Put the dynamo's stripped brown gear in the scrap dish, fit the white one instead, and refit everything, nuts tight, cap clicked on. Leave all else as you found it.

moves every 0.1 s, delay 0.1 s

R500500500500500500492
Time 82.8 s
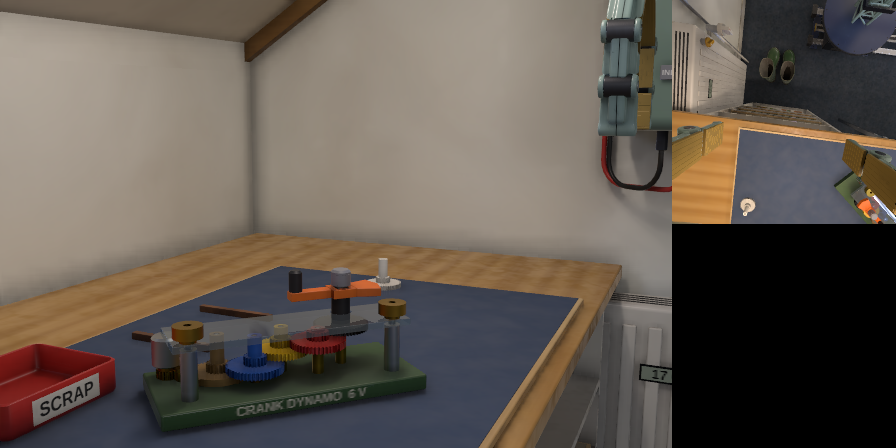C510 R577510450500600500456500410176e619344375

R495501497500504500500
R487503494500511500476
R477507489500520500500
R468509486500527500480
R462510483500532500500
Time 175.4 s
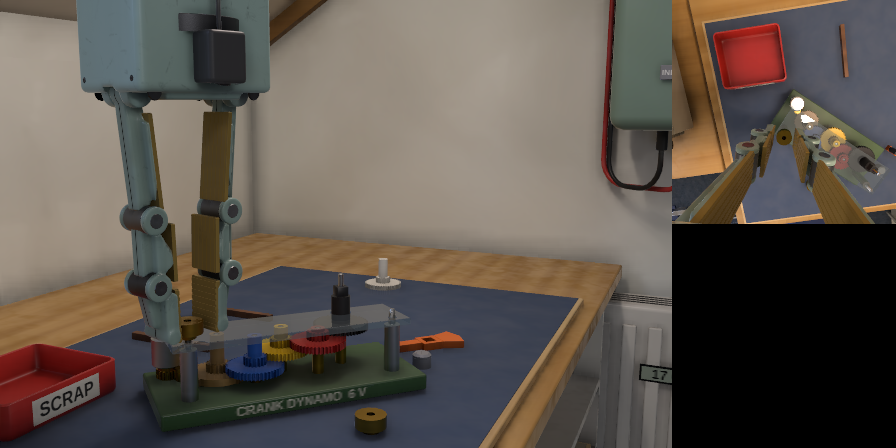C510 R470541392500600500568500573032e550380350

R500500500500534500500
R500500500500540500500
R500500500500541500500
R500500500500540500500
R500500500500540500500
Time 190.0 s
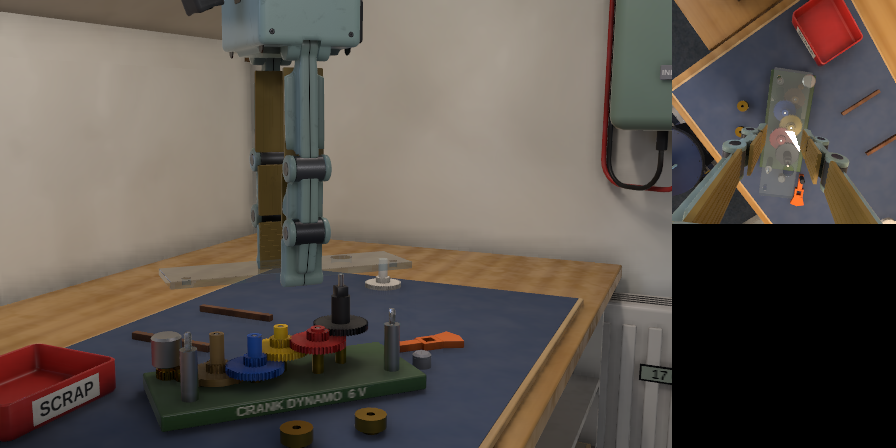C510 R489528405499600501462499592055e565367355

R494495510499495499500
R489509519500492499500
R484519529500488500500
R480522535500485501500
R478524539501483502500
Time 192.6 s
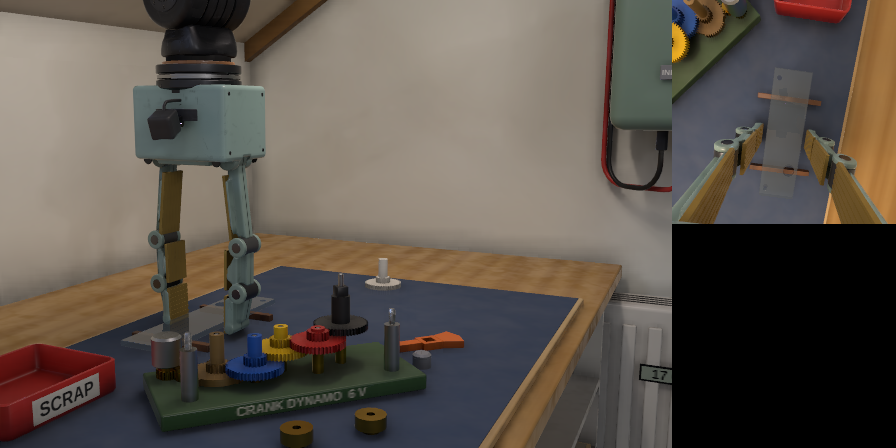C510 R463557451500600500410500544070e547424384

R501479498500501500495
R508470492500504500500
R516469484500508499487
R524469475500513499500
R530470469500517499491
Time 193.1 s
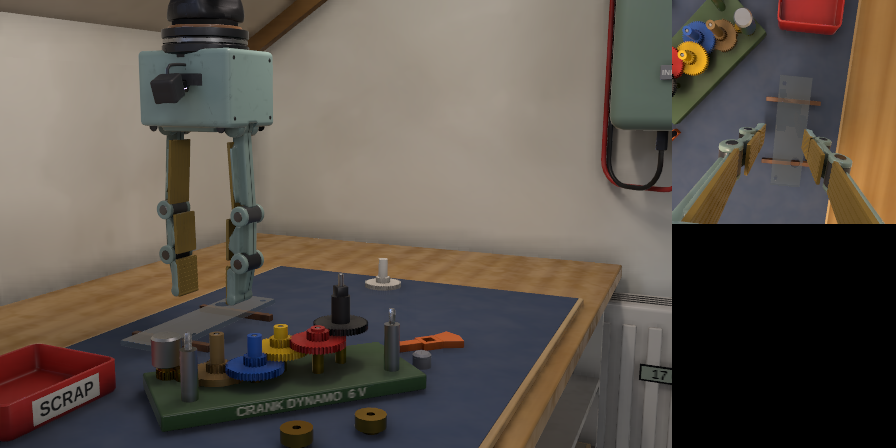C510 R467545447499600501414499552057e552405379

R534472466499518499500
R535474465498519499491
R535478465498519498500
R535481465498519498491
R534485465498519498500
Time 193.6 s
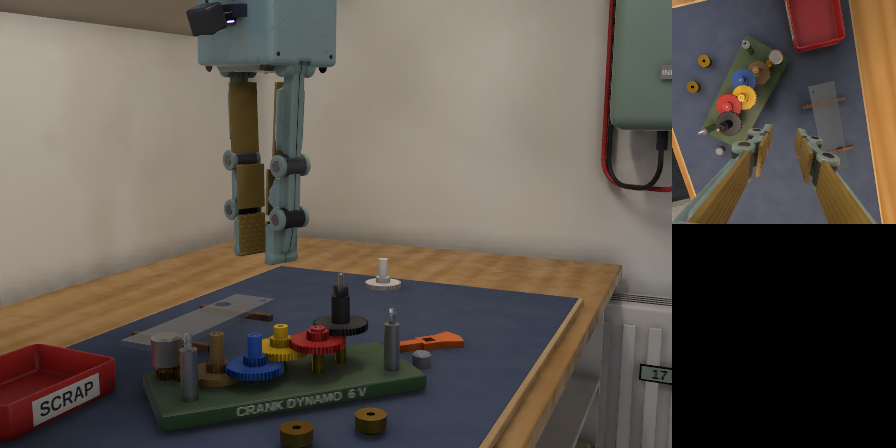C510 R486532429498600502437497578036e564376367

R533489467498518498495
R528498472498515498500
R521506478498511498500
R511515488497507498500
R504518496
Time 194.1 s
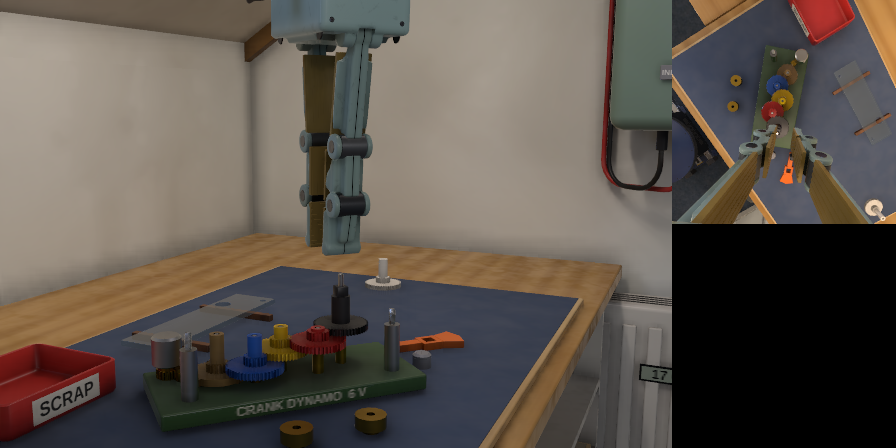C510 R500530414498600502460498592025e570365361

R501513500
hold
hold
hold
hold
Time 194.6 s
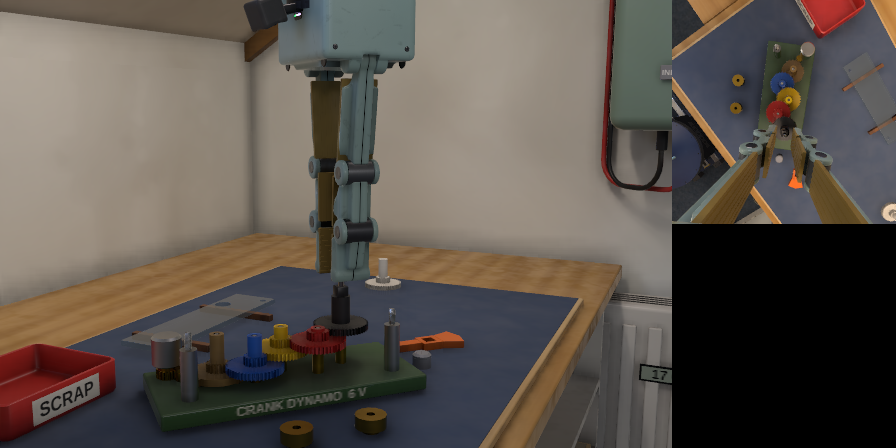C510 R501534414500600500461500592025e569368363

hold
R499505500
R499510500
R499512501
R500508501
R500504500
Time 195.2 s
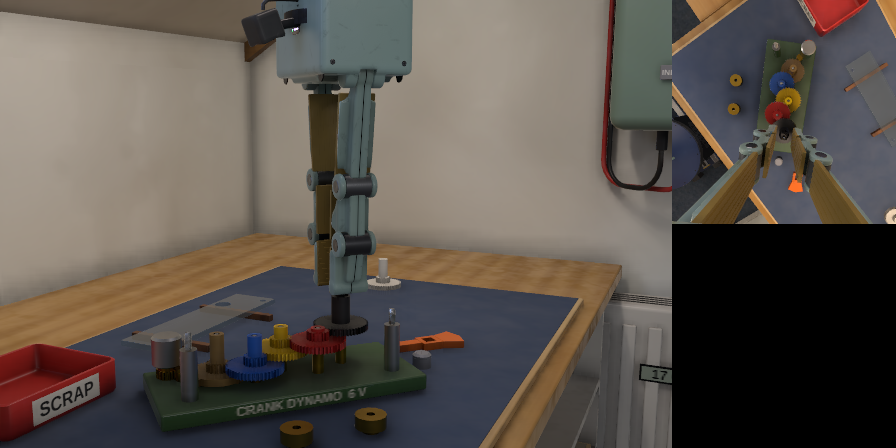C510 R500538414500600500461500592025e567370364

hold
hold
R501500500501500500475
hold
hold
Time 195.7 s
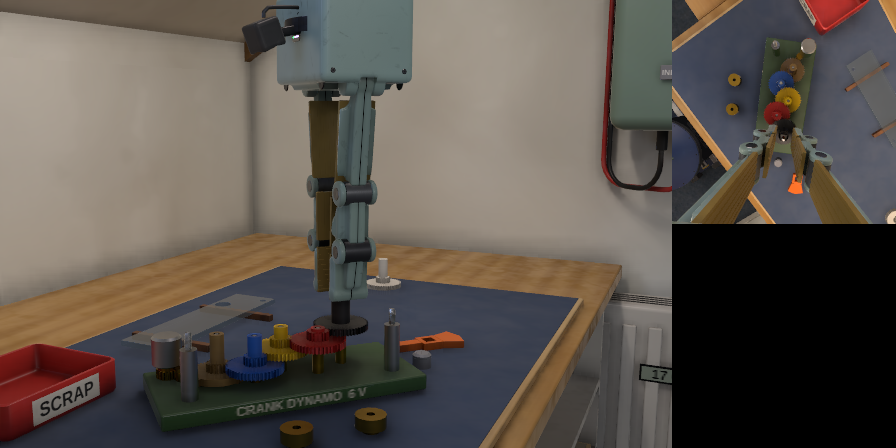C510 R501539414500600500461500592022e567370363

hold
hold
hold
hold
hold
R500491500
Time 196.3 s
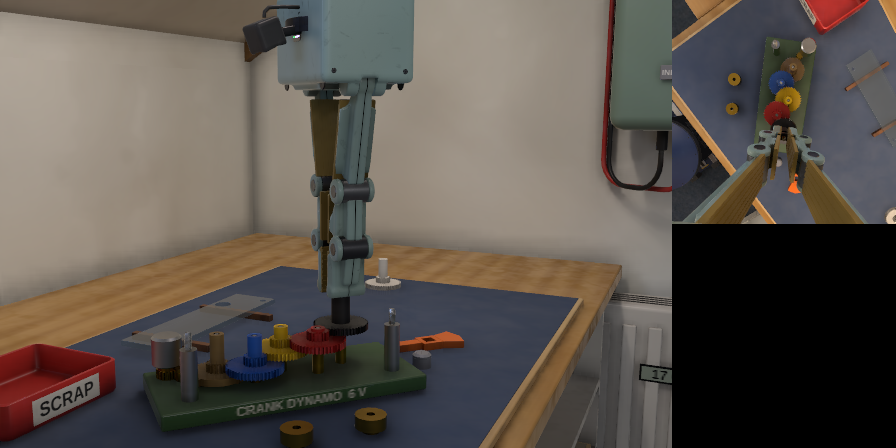C510 R501538414500600501461499592010e567370363

R500480500
R500466500
R499461500
R500465501
R499475502
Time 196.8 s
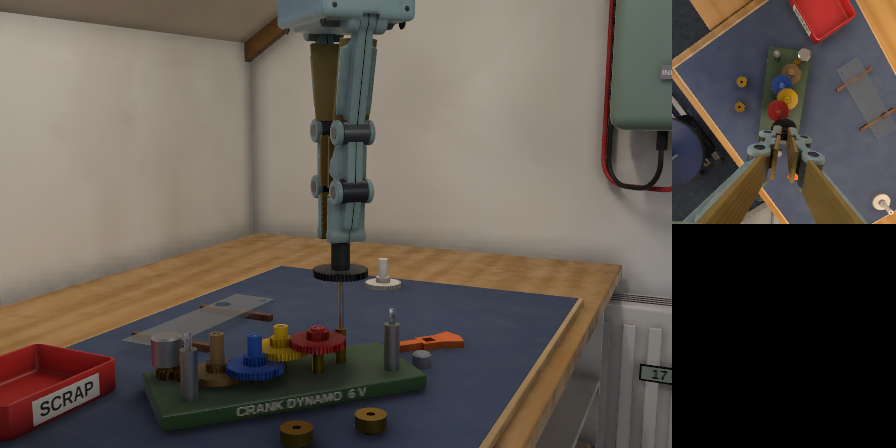C510 R501523414499600501461499592010e573361359

R499490510499500499500
R497504520
R496519530
R497528534
R497537532
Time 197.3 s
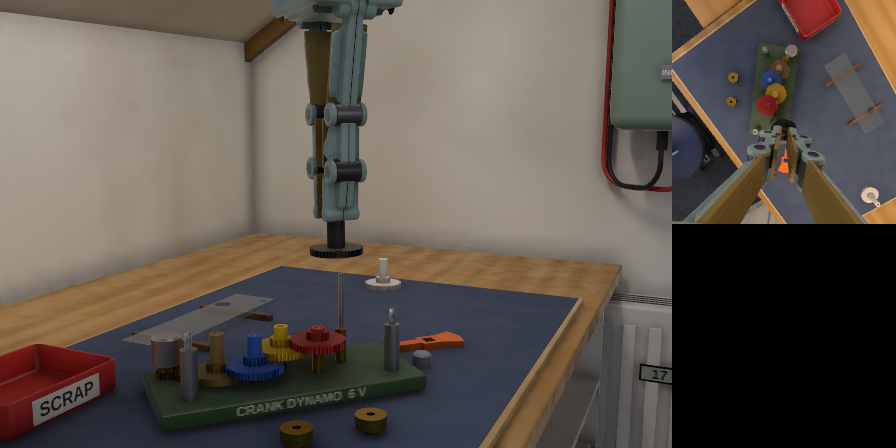C510 R499524423501600499461501592010e572366364

R497542525
R498545517
R499544510
R500534504
R500523501
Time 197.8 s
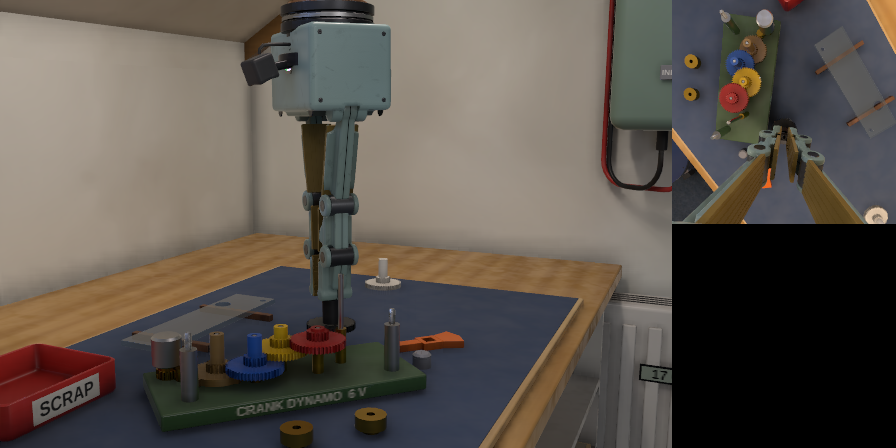C510 R498548433501600499461501592010e564385377

R500511500
hold
hold
R500501500500500500515
hold
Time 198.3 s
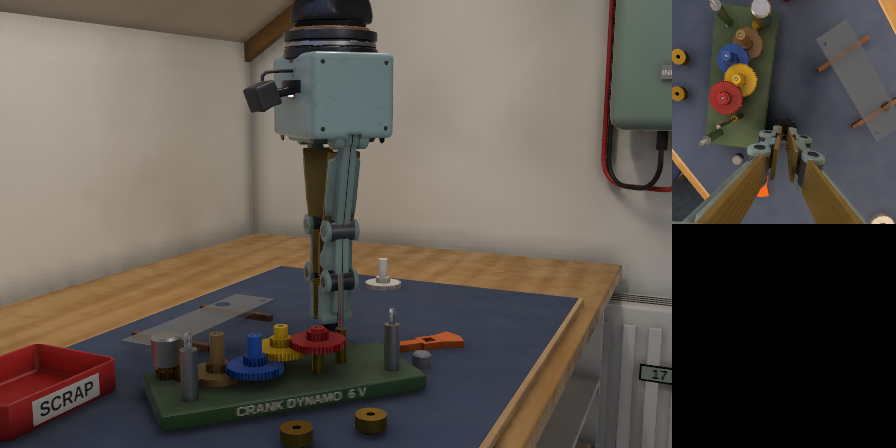C510 R498550433500600500461500592011e564385377

hold
hold
hold
hold
R500489499
R500478498
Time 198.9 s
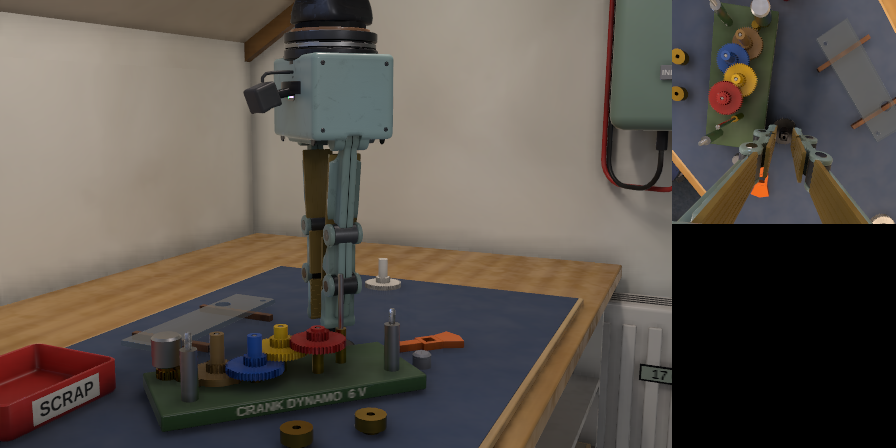C510 R498550433500600500461500592025e564385377

R499465492
R498460485500500499503
R497460473
R497467464499500499504
R496484459
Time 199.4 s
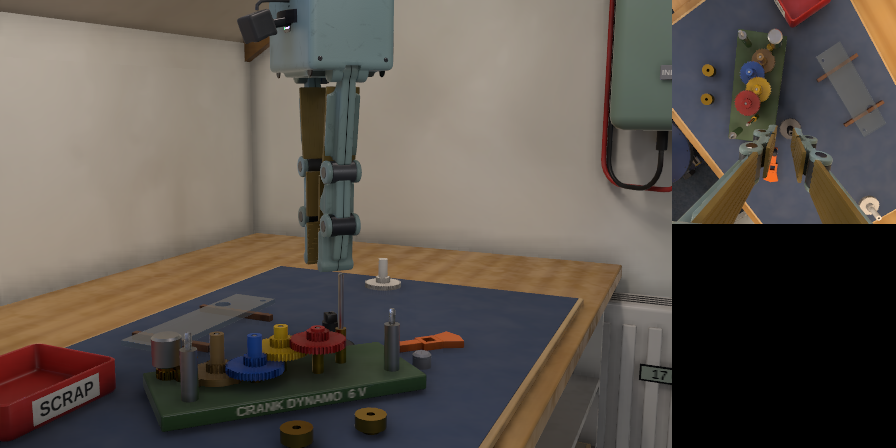C510 R497531425499600501461499592028e569370366

R496500459
R496519466
R498530476
R499531488
R499523496
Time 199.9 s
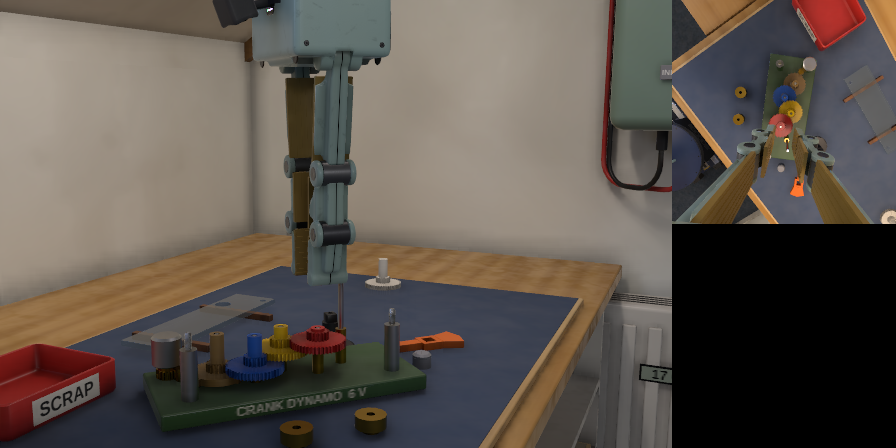C510 R496538407500600501461499592029e564370359

R500511500
hold
hold
hold
R500506500
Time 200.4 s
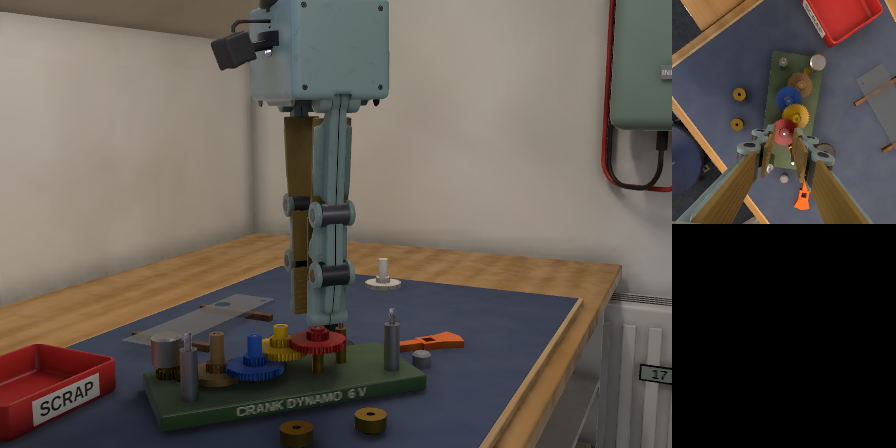C510 R496542407500600500461500592029e563372360

R500510500
R499511500
R500508500
R500505500
hold
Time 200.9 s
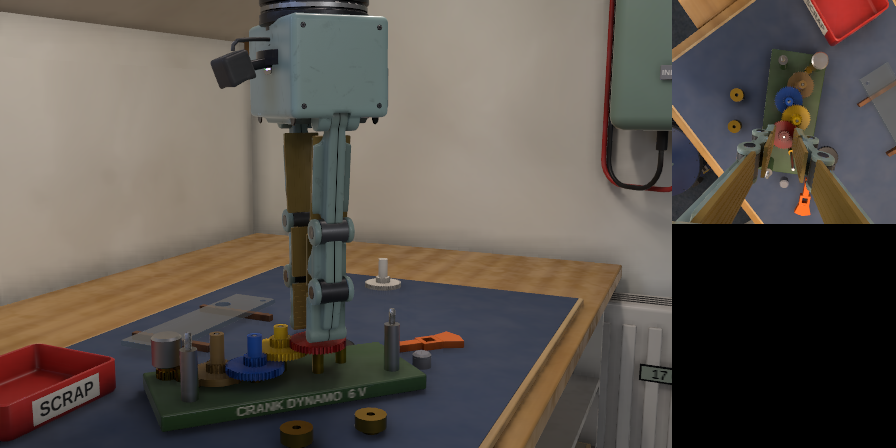C510 R496546407500600500461500592029e561375362

hold
R500499500500500500479
hold
hold
hold
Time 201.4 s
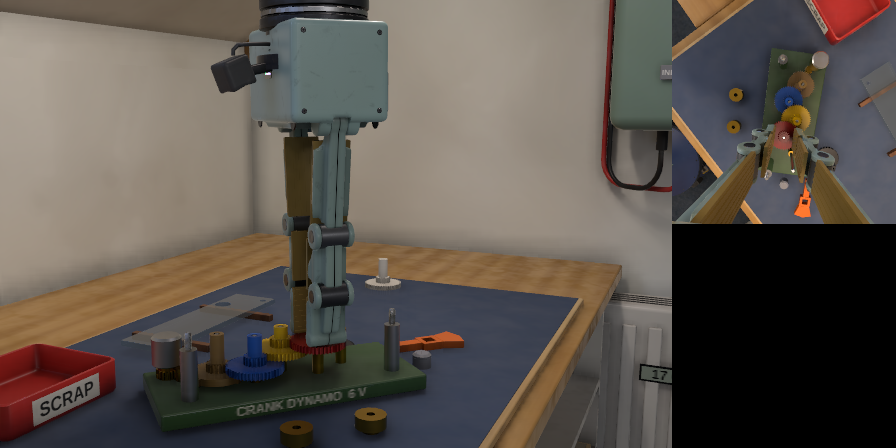C510 R496546407500600500461500592020e561375362

hold
hold
hold
hold
R500491500
R500480500
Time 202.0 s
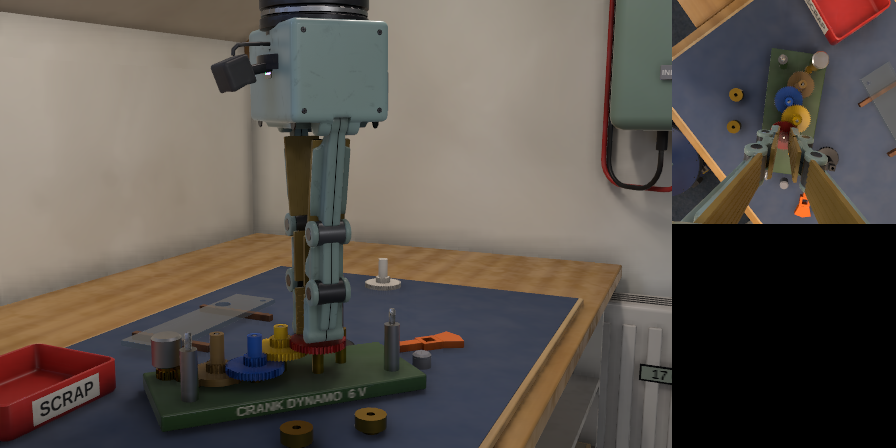C510 R496546407500600500461500592016e562374361

R500466500
R500460500500500500500
R499463502
R497473505
R493490512
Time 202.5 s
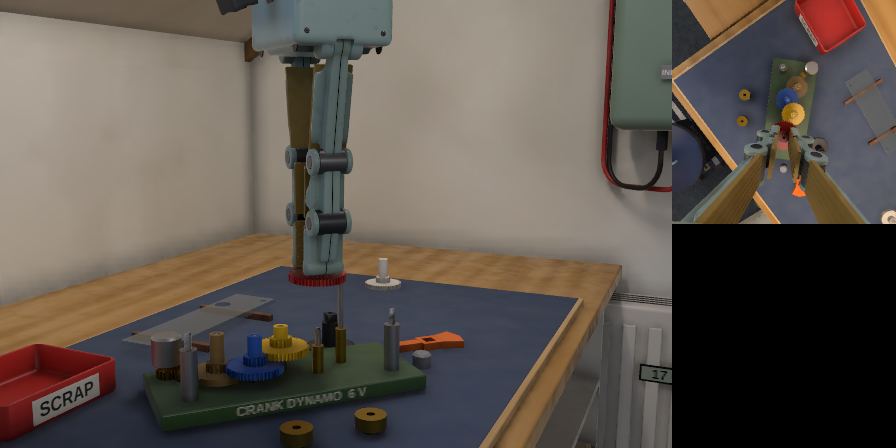C510 R495530407499600501461499592016e567365357

R489504519
R485520526
R483532529
R483538529
R485541526
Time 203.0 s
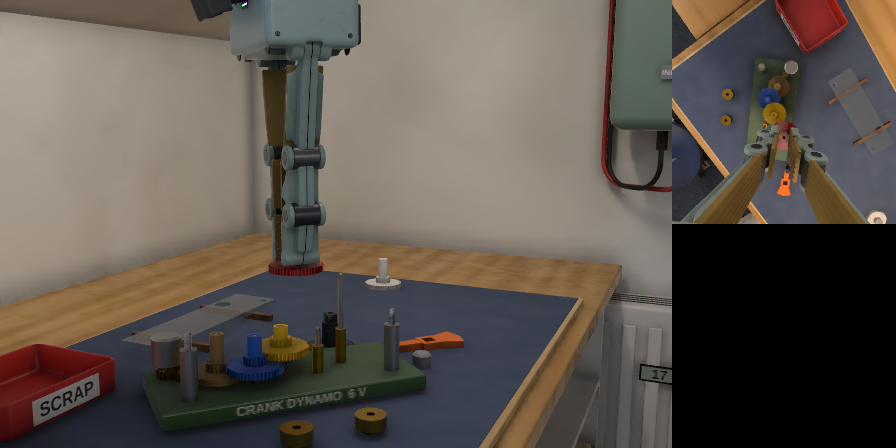C510 R488536419502600499461502592016e561380367

R488541521
R491540517
R494532510
R497522505
R499511501
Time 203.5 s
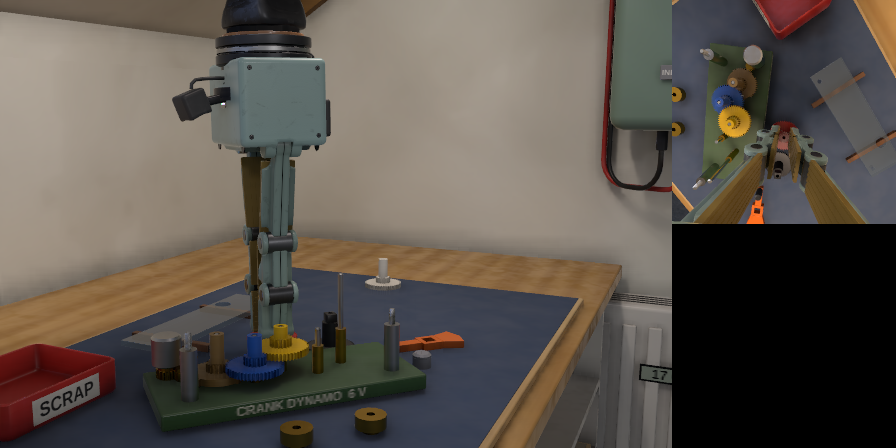C510 R483555428501600499461501592016e555395374

hold
hold
hold
R500501500500500500514
hold
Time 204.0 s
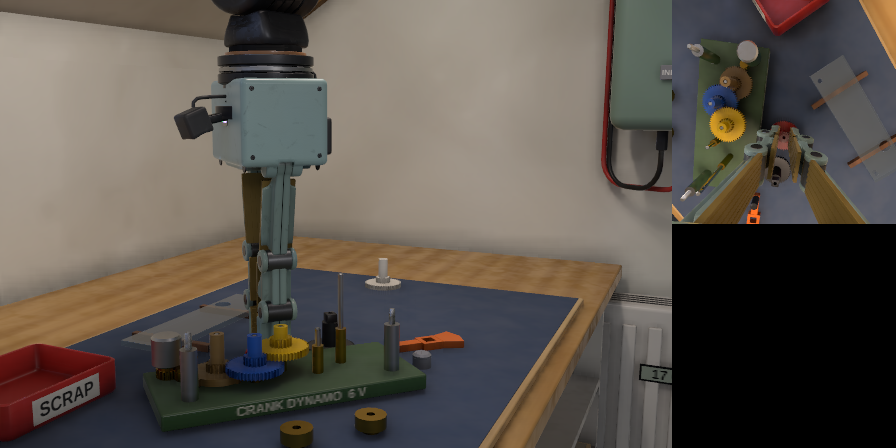C510 R483556428500600500461500592016e554395374

hold
hold
hold
hold
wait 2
R500489500
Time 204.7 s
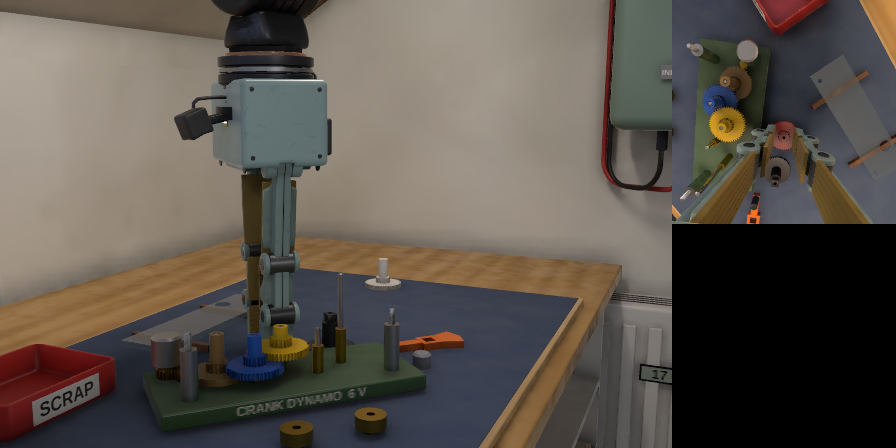C510 R483556428500600500461500592030e554395374

R501477498
R503466487
R505465475500500499497
R507472463
R508483458499500499500
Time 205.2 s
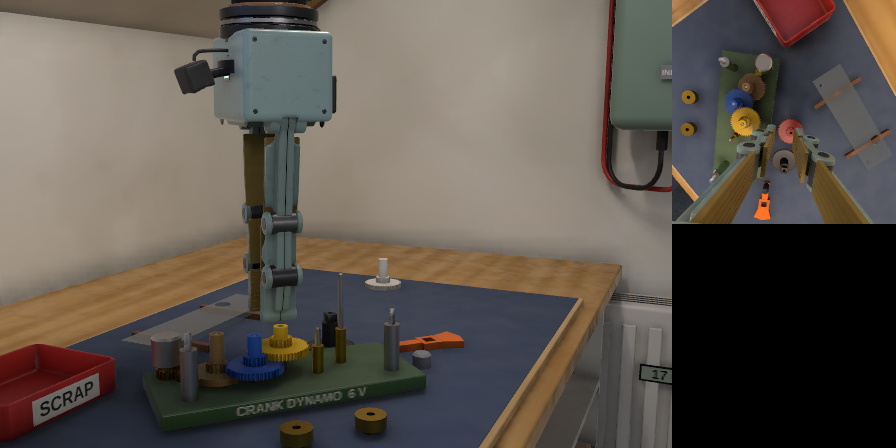C510 R485543421499600501461499592027e559381365

R507497466
R505505478
R503507490
hold
hold
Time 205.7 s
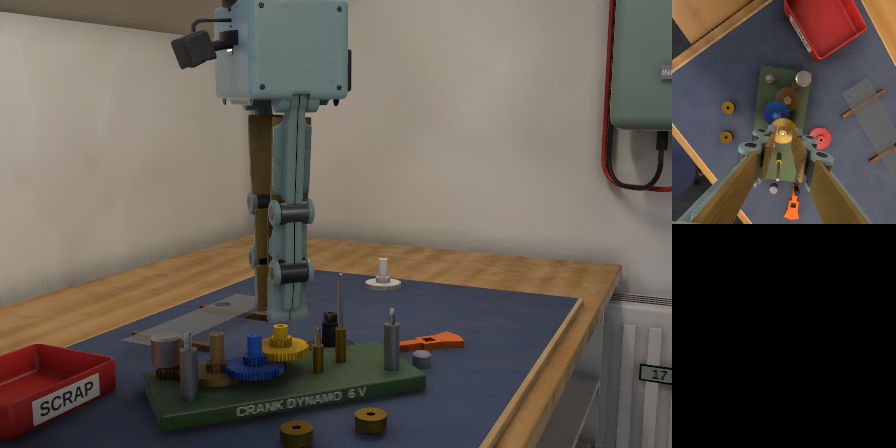C510 R488542408500600501461499592027e559376360

hold
R500505500
R499510500
R499512500
R500509499
